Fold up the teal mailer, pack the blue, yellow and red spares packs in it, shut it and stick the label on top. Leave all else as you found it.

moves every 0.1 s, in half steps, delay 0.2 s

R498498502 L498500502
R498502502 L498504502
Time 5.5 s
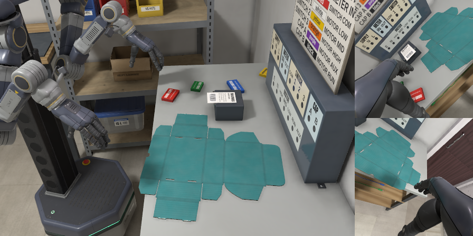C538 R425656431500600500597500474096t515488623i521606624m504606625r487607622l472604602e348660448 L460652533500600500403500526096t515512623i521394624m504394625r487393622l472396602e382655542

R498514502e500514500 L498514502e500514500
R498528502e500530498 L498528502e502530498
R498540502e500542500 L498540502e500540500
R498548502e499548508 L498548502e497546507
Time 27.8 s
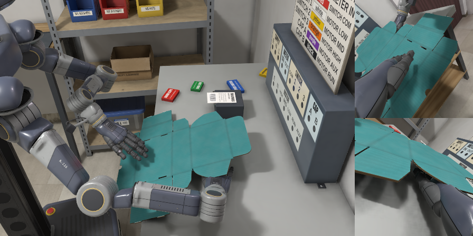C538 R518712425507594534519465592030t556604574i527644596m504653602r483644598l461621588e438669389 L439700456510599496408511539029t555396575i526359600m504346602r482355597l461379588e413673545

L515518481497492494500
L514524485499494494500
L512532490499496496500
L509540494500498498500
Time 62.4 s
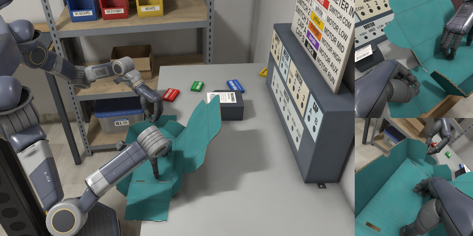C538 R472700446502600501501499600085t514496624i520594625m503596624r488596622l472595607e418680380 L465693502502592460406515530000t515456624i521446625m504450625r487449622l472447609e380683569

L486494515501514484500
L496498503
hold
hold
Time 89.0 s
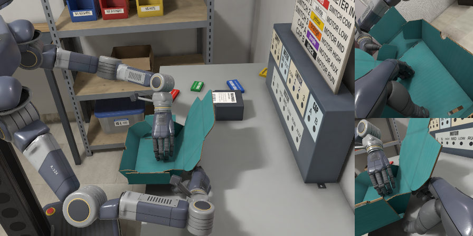C538 R493696424447561558562482576062t515508624i521585625m504585625r487586621l472588609e431672383 L474700466501600499505501600083t516504624i520406625m503407624r488404622l472404606e422658543

R500500500
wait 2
L493516507t499497500
R502500500 L493486507502500502500t499499500i501497500m501495501r500497500l500498499
L492468503500486502500t499506499i501493500m501492501r500493500l500494497
R494496501500500500500 L494458501500470500500t500510499i500491500m501490501r500490500l500492496e496486525
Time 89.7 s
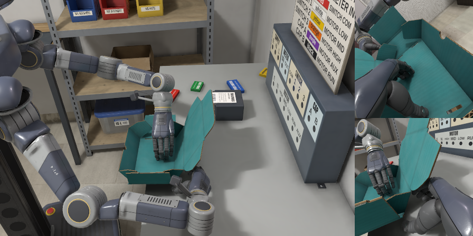C538 R494697424446561558563482576062t515508624i521585625m504585625r487586621l472588609e431672383 L474700467500600500504500600083t515502624i521404625m503404625r488404622l472403606e422658544

L492462501500464500500m500492500
L494464501498464498500i500497499
L496468499498462498500
L494470499498462500500
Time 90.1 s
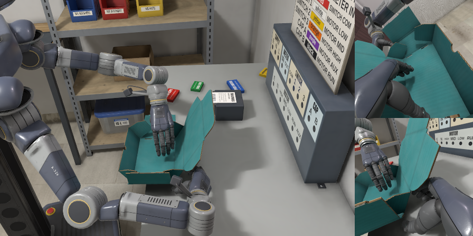C538 R493696424446561558563482576062t515508624i521585625m504585625r487586621l472588609e430672382 L473691467500600500480501598096t515512623i521396625m504394625r488394622l472396602e421656550

L492470499498464500500
L490472500498464498500e497490517
L488478500495466497500e497492515
L488482500495468497500
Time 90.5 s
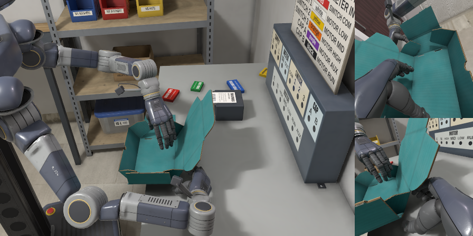C538 R493697424446561558562482576062t515508624i521585625m504585625r487586621l472588609e430672383 L472685466501600498453502588096t515512623i521397625m504394625r488394622l472396602e420655553

L488486500495468497500
L487492498497470496500
L483498497495472495500
L479500494493474493500
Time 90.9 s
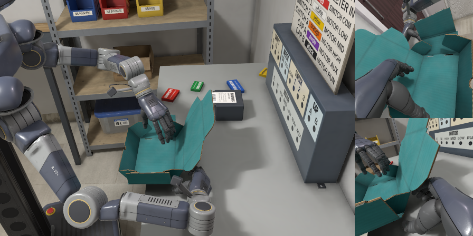C538 R493697424446561558563482576062t515508624i521585625m504585625r487586621l472588609e430672383 L470682466504600496436506576096t515512623i521397625m504394625r488394622l472396602e419654556

L474500490492474489500
R498498500 L469498485489476484500e488522500
L462496482486478480500e485530497
L460494479484480477500e482540493
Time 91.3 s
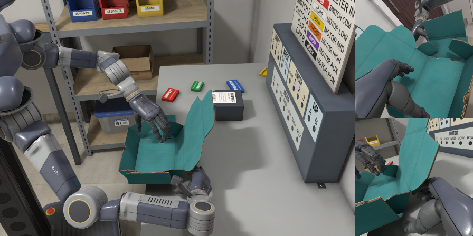C538 R493697424446561558563482576062t515508624i521585625m504585625r487586621l472588609e430672383 L466681464513599492422515561096t515512623i521397625m504394625r488394622l472396602e417658556

L458492479483480475500
L458488479485482472500
L458486479486482470500
L458486479486482468500
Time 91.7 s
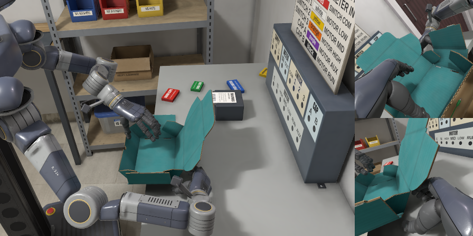C538 R493697424446561558563482576062t515508624i521585625m504585625r487586621l472588609e431672383 L458680459532593484419536546096t515512623i521397625m504394625r488394622l472396602e413666555

L460486479486482468500
L462486480488482470500
L464486480490482469500e494524456
L466488480492482467500e499518451
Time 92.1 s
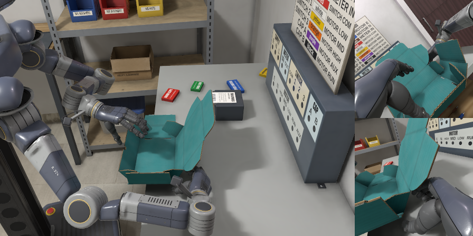C538 R493697424446561558563482576062t515508624i521585625m504585625r487586621l472588609e431672383 L450676453557580480426561528096t515512623i521397625m504394625r488394622l472396602e408678545

L471494477492480469500e500516445
L477500474493478471500
L485512462495476470500
L491526451497476472500
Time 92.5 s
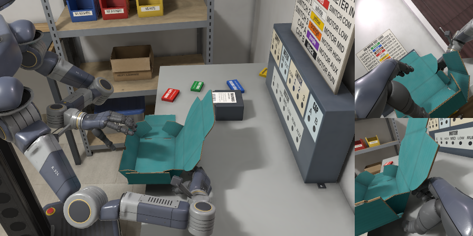C538 R493697424446561558562482576062t515508624i521585625m504585625r487586621l472588609e431672383 L444674448576563486438578513096t515512623i521397625m504394625r488394622l472396602e408682533

L497534440499476474500
L501536437500476476500e477512405
L498524458499486484500e477510439
L498510486e489504482
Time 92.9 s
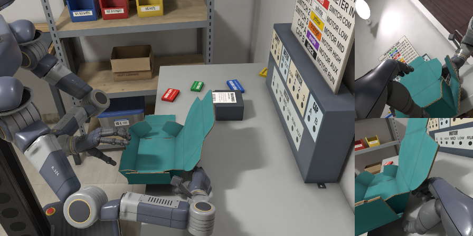C538 R493697424446561558562482576062t515508624i521585625m504585625r487586621l472588609e431672383 L444680436589546501454589502096t515512623i521397625m504394625r488394622l472396602e405684512

hold
hold
R488496502495498507500 L510490498500500498500
R480492502492496512500 L524482496497500494500
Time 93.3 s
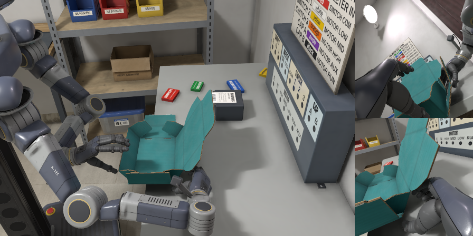C538 R493697424446561558563482576062t515508624i521585625m504585625r487586621l472588609e431672383 L444681434590544502456590501096t515512623i521397625m504394625r488394622l472396602e403685510

R478492502492496514500 L526484497497500492500
R478492504492498514500e496496489 L522490500498500488500
R481492506492498512500 L518494499499498484500
R485492505492498510500 L514498499500498480500
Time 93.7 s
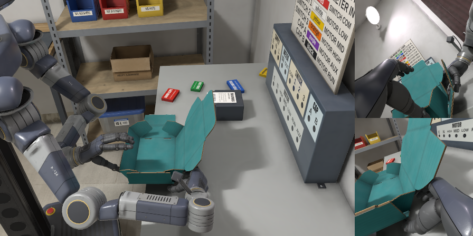C538 R489695424439558554562493578062t515508624i521586625m504585625r487586621l472588609e430672381 L450678433592539501461592499096t515513623i521397625m504394625r488394622l472396602e405683510

R488494502492500510500 L510500500501498484500
R488496502491504508500 L509500503501498492500t500499500
R489496504491512508500t501500500i500498500 L507500503
R487496504491522508500i500497500 L504498501500502498500
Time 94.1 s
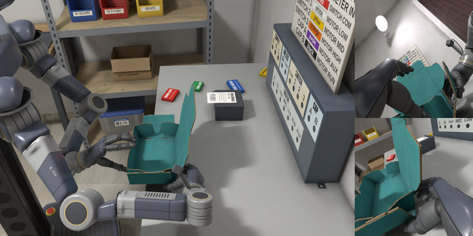C538 R487694424436557550563502578063t514508624i521587625m504585625r487586621l472588609e428672380 L453678433596529503471596499096t515513623i521397625m504394625r488394622l472396602e406683509

R485496505493530505500 L504498501502504500500
R483496507495534505500i500496500 L502500500504510501500
R483496507497534505500t502500500i500496501 L504502497509520504500t500498501
R485498507498532502500 L503502495513528506500
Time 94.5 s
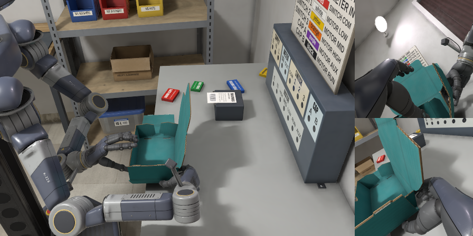C538 R485694425443557558575509565063t514508624i521587625m504585625r487586621l472588609e422676378 L454677433596529501471596501096t515513622i521397625m504394625r488394622l472396602e407683510

R485498509500530500500 L503502491517532505500e520486553
R485500509502528498500 L500502490519530503500
R487502506503526493500i500496500 L499502494512520500500
R487502506503522491500e455528518 Lt501498500
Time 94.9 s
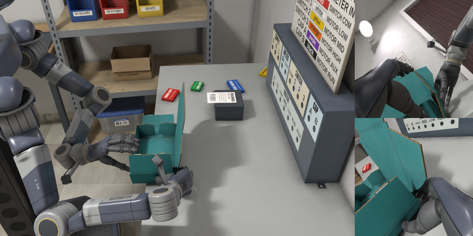C538 R483693427459557571590510543063t515508624i521586626m504585625r487586621l472588609e407686380 L454678430593534484469593520096t514512623i521397625m504394625r488394622l472396602e410680522

R491500506501512496500
R494500503502504498500 L498498500500500500500t501499500
hold
R498500502500500500500i500497499 Lt502498500
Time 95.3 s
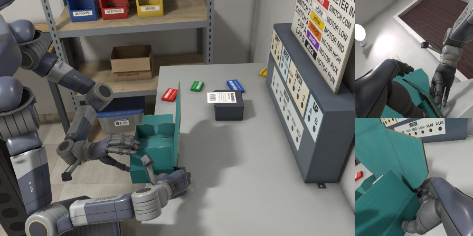C538 R482694428470557576594506533062t515508624i521585626m504585625r487586621l472588609e400690383 L454679430592535481470592523096t515512622i521396625m504394625r488394622l472396602e411680524

hold
Lt502497500
Lt501497501
Rt500501501 Lt500497501
Rt500502501
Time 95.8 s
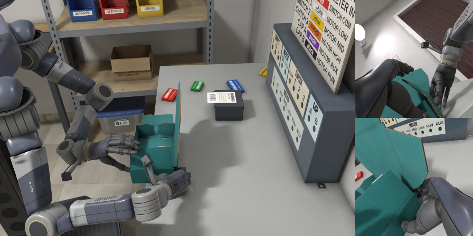C538 R482694428469557576594506533062t515508625i521584625m504585625r487586621l472588609e400690383 L454678430592535481469592523096t516511622i521396625m504394625r488394622l472396602e411680524

hold
Ri500498500
Rt500499500i500497501r500498500l500498500
Rt500503499i500496500m500499500r500493500l500493500 Lt499497500
Rm500498500
Rt500504500
Rt500504500i500495500m500497500r500497500l500497500
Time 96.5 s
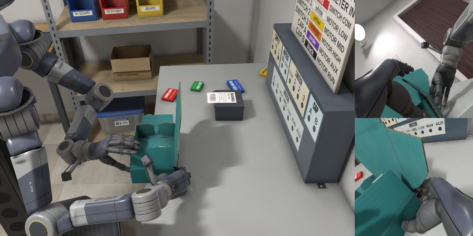C538 R482694428469557576594506533060t515509624i521584625m504585625r487580621l472582609e400690383 L454678430592535481469592523096t516509623i521396625m504394625r488394622l472396602e411680524

Rt500503500r500497500
Rt501501500
Rt501500500i500496500
Rt501499500i500497500
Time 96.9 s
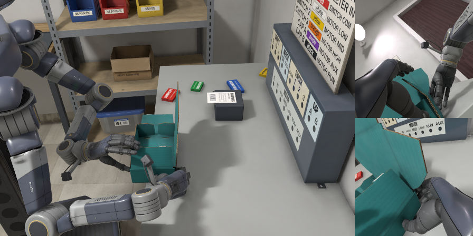C538 R482694428469557576594506533057t514510624i521583625m504582625r487577622l472579609e400690383 L454678430592535481469592523096t515509622i521396625m504394625r488394622l472396602e411680524

R496498501m500501500 Lt500499501
hold
hold
hold
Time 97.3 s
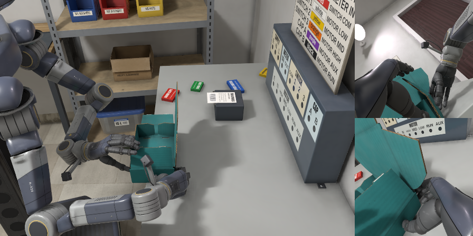C538 R482694428469557576594506533058t514509624i521583625m504582625r487577622l472579609e400690383 L454678430592535481469592523096t515510623i521396625m504394625r488394622l472396602e411680524

Rt501499500
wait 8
R493498505498498500500i500498500 L508500497511496506500t500495501i500501500m500503500r500503500l500502501
R487498508496496503500 L515502491521492516500
R487498508496496503500 L517502491522492522500t500496501r500502500
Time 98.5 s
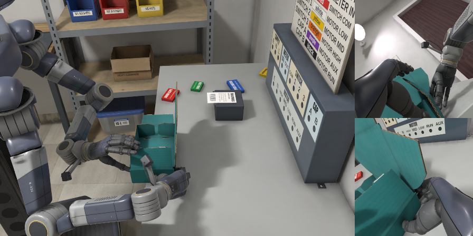C538 R482694428469557576594506533059t514509624i521583625m504583625r487577622l472579609e400690383 L454679430592536482469592524096t515510623i521396625m504394625r488394622l472396602e411680523

R491498506 L515504493517494525500
L518504497512490530500
L520504500506488531500
L519502505497486529500e506490477
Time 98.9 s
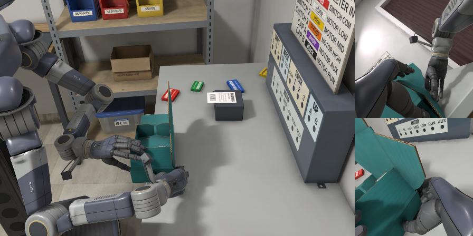C538 R480694429467558574593508535061t514509624i522585625m504584625r487577622l472579609e400690383 L457680428584554494450580534096t515509623i520401626m504396625r488397622l472400605e412679518

L516502509489486526500e503494483
L515502514480486524500e497504494
L513502518473486519500e492510501
L512504520468486516500e489514508
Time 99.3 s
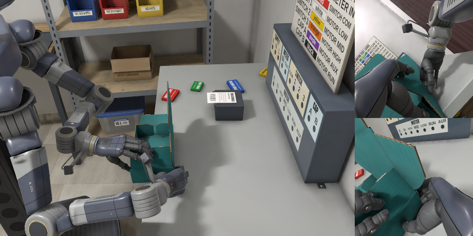C538 R480694429467558574593508535061t514509624i522585625m504584625r487577622l472579609e400690383 L460682429569572499430567525096t515510623i520401626m504397625r488396622l472400605e412678514

Rr501500500 L510504523468484516500r499500500
L508506523470484514500
Ri499500500m500501500r500509500l500507500 L506506521472482511500
Rr500510500l501507500 L506506519478478512500
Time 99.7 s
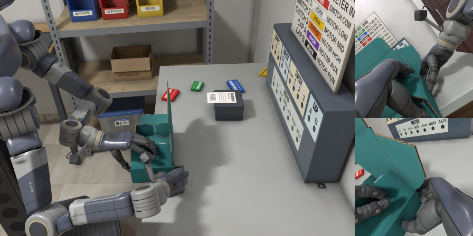C538 R480694429467558574593508535061t515508624i522585625m504584625r488578622l472579609e400690383 L462682433559580489420560503096t515510623i520401626m504396625r488396622l472400604e409681515

Rm501501500r500507500l501505500 L505506517482474513500
R496500501i500498500r500501500 L505506515487474517500
Ri500497500l500502500 L504508513492478522500
Ri500496500 L506512511493482528500
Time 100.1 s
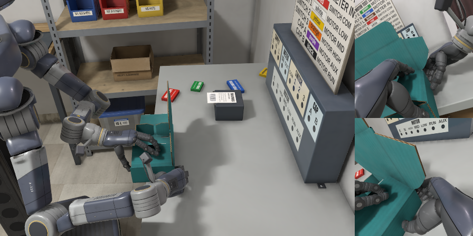C538 R480694429467558574593508535064t515508624i521588625m504586625r488587622l473586609e400690383 L463684436553583485416550482095t515509623i520401626m504397625r488396622l472399604e408682512

Rm500499500 L506514511494484532500r498501500
Ri499495500 L506514509494490534500
L503518506494496536500
Ri499495501m499498500 L501518504495500538500r501500500
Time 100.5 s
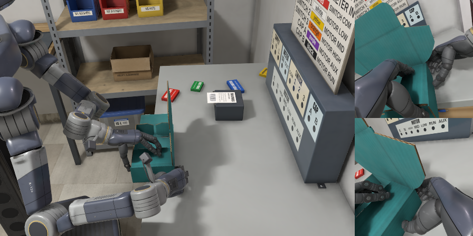C538 R480694429467558574593508535064t515508624i521587625m505586625r488586622l473588609e400690383 L463686437536592486410530469095t515509623i520401626m504396625r487396622l472399604e409679507

Ri500495501 L498520502494504536500i500496499e510488498
R498500500i500494500 L496522501492510534500i500496499
R500500500 L493520497489514530500t500502500i500497499
R500498502 L493516493490518524500t500503500
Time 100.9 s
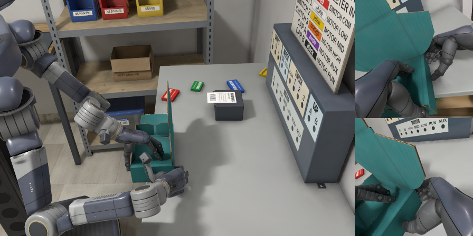C538 R480694429467558574593508535062t515508624i521586626m504585625r488586622l473588609e400690383 L463690438511598482405505470094t515506624i521397625m504397625r487396622l472399604e411677506

R500498502m500501500 L494516491491522520500t500503500
R500498502i500499500 L495514493492526514500i500501500
R500498502 L494512499492526510500i501502500
R500498500i500501500 L496512499496524509500
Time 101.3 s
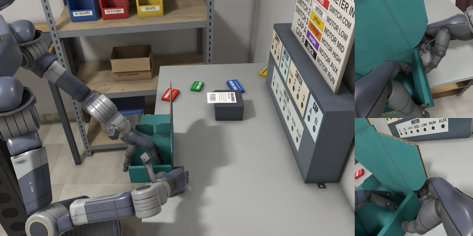C538 R480694429467558574593508535060t515508624i521582625m504585625r488586622l473588609e401690383 L461693436492597476402488482096t515510624i521395624m504397625r487396622l472399604e411678507

L499512496497522507500
L501512492499516506500
Ri500501500 L500514488501512506500t499497501i502497499
L500516488501508506500t498495501
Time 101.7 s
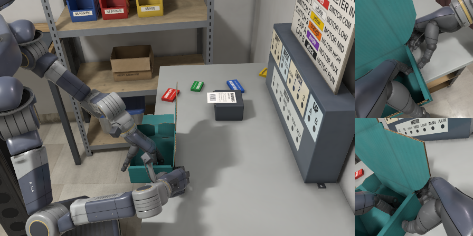C538 R481694429467558574593508535061t515508624i521584625m504585625r488586622l473588609e401690382 L461695435482595474402481501096t516512623i520399626m504397625r487396622l472399604e411679510

L499518492499504506500t499495502i502498500m500501501r500505500l500503501
Ri501500501 L499518494t500492502i502500500m500502500
Lt501494502
Rt503500501 Lt501490503
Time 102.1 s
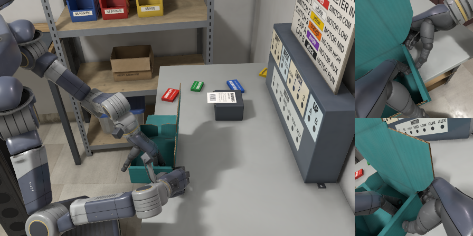C538 R481693429467559574593508535062t513508624i520586625m504585625r488586622l473588609e401690382 L461696434477594475403478506096t514515622i519399626m504397625r487399621l473402606e411677509

Ri500498500
Rt503505500i500502499m500496500r500496500l500496500
R504500497495502505500t502504500m500495500r500495500l500495500
R510498486491508508500i500503500m500495500r500495500l500496500 L495516497501502504500t501496502i502499500
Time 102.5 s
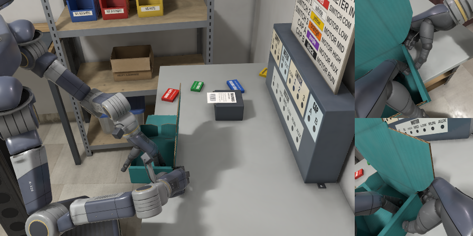C538 R481693428467559574593508535063t514508625i521586626m504585625r488586622l473587609e401690382 L461696433477594475403478506096t514513623i519399625m504398624r487402621l473405607e411677509

R511496472492514512500t501504500m500495500r500495500l500496500 Lm500500501
R507496458492518514500t500504500m500495500r500495500l500496500 Lt500497501i502499500
R502494445493524518500t500504500i500501500m500495500r500495500l500496500 Lt500496501i502498500
R501492437495526519500t500504500m500495500r500495500l500496500 Lt500497501
